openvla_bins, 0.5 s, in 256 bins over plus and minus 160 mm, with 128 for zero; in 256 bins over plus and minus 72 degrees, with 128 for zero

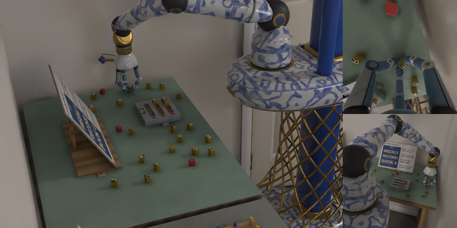R -167 -101 2134, 5 86 50, 64 -41 65, 14, tips 0 -13 145, 15 8 146, -14 7 146. Base. Camera 990, -5 -87 -50

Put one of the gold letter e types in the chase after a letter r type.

139 102 95 128 117 119 0 128 127 128 129 129 128 127 129 129 128 128 128
